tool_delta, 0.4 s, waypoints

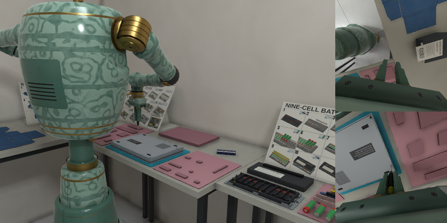R -159 386 1494, 0 100 1, -58 0 81, 14. L -585 307 1503, 0 100 1, -25 -1 97, 22. Base. Camera 506, 0 22 97, 100 -1 0

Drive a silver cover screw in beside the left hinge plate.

R500500498500501389487
